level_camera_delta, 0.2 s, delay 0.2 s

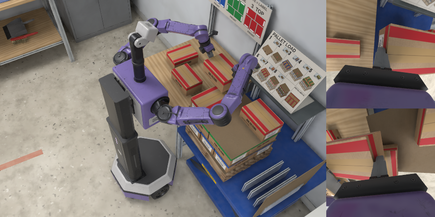R 396 1315 1178, -14 96 24, 47 28 -84, 0. L 281 1316 1375, 39 92 -4, 42 -21 -88, 0. Base. Camera 1705, -1 80 60, 100 2 0

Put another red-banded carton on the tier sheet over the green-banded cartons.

R579501471497499498500 L584501460499501497501 B500500500
